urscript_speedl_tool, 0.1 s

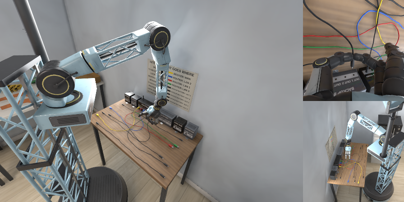R 20 815 909, -29 95 15, -73 -32 60, 0, tips 0 -13 158, 30 98 175, 0 8 160, -30 94 176. Base. Camera 881, 3 55 83, 100 -5 0

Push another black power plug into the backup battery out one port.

speedl(in_tool([-0.027, 0.028, 0.068, 0.00, 0.00, 0.00]), a=5)
rq_move(255)
set_thumb([0.000, 0.000, 0.000])
set_index([0.000, 0.000, 0.000])
set_middle([0.000, 0.000, 0.000])
set_ring([0.000, 0.000, 0.000])
set_base([0.000, 0.000, 0.00])
